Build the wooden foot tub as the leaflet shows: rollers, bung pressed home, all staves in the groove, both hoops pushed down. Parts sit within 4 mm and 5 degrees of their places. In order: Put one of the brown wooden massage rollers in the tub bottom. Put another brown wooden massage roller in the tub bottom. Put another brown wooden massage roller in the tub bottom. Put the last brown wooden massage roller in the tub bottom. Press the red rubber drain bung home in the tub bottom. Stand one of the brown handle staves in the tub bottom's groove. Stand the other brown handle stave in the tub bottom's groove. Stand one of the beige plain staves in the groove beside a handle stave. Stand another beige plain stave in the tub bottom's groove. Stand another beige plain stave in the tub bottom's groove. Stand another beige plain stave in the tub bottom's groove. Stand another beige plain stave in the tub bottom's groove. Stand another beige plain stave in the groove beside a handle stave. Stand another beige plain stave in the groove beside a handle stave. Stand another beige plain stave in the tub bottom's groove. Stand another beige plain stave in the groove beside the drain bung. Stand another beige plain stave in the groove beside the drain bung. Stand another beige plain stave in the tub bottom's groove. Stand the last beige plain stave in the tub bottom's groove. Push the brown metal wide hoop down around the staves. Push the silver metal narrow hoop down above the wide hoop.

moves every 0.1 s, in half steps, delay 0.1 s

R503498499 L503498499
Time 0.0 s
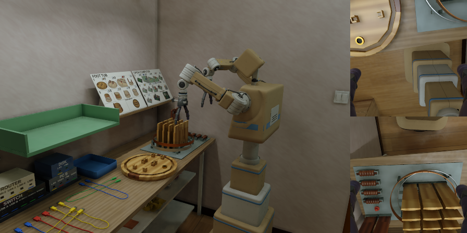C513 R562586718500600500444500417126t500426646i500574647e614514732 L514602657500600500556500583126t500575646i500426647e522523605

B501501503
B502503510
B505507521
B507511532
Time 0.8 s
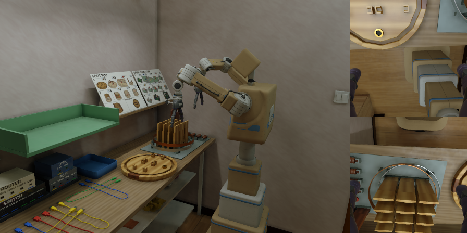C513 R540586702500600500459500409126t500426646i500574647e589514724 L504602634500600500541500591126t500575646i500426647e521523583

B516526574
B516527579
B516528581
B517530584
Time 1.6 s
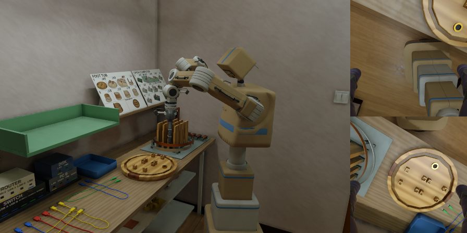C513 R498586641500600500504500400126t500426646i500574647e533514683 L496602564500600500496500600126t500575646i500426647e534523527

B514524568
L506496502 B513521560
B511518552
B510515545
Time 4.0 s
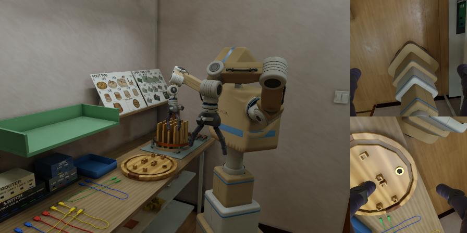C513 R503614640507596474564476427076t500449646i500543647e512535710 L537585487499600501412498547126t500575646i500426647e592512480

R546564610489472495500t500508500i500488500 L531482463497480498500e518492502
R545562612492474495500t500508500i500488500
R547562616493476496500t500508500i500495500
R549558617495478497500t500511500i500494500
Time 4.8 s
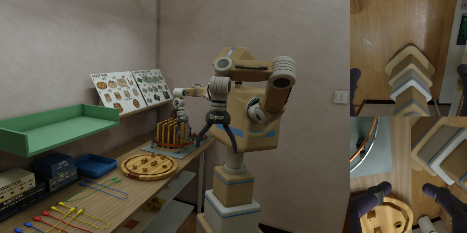C513 R524638686520593469582467454038t500469646i500523646e551565739 L541583482500600500408500539126t500575646i500426647e595512480

R558536618510490506500t500509498i500491497e593472514
R558532618511492509500t500501501i500507502e586454503
R563526621514496511500i500506501e583432496
R562520618516500515500t500498501e583432489
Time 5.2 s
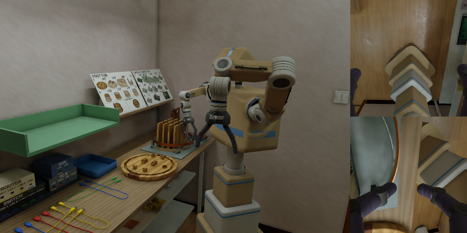C513 R536646711516596475586474457032t500474646i500523646e571555740 L541583482500600500408500539126t500575646i500426647e595511480

R565516618520502517500e587450482
R568512620521502518500e589468476
R569510618521502518500e587482472
R568512617520504517500
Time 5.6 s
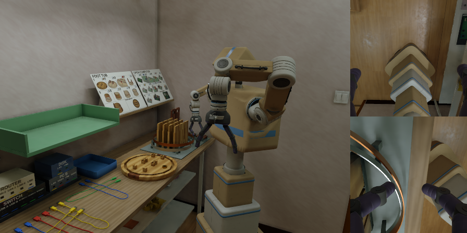C513 R550649737504599488588491453036t500474646i500526646e589548736 L541583482500600500408500539126t500575646i500426647e595512480

R568514617520504517500
R568514617521502518500
R567514614520502520500e538500482
R564516608520502517500e526512488
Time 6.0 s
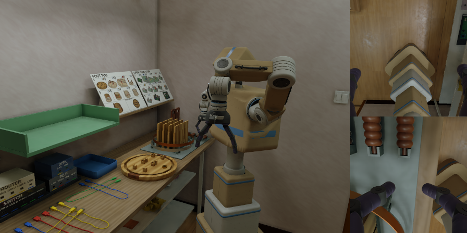C513 R562652758493600500587506451036t500474646i500526646e598548732 L541583482500600500408500539126t500575646i500426647e594511480

R544526583516502512500
R521540549509502508500
R505532522
R498512506
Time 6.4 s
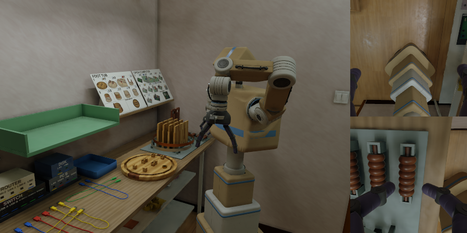C513 R570660774485599508586517451036t500474646i500526646e601554731 L541583482500600500408500539126t500575646i500426647e595511480

hold
hold
hold
hold
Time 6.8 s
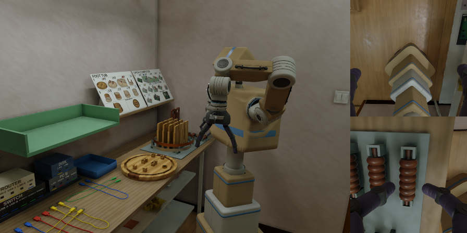C513 R569660774485599508586517451036t500474646i500526646e601554732 L541583482500600500408500539126t500575646i500426647e594511480

R499496497
L502498497
L503498495
R501496498
L503498499
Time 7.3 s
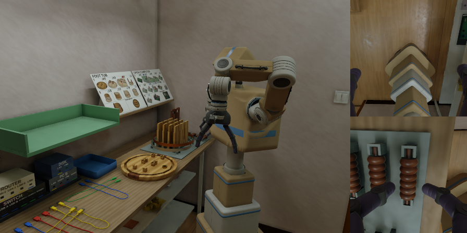C513 R569660774485599508586517451036t500474646i500526646e601554731 L541583482500600500408500539126t500575646i500426647e595511480

hold
R501500498
R498508499
R496520500
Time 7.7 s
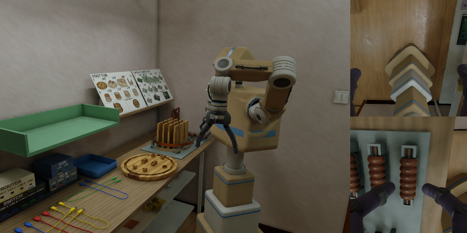C513 R569660774485599508586517451036t500474646i500526646e601554732 L541583482500600500408500539126t500575646i500426647e595511480

R493530500
R494534501
R496528502502498501500
R499518502
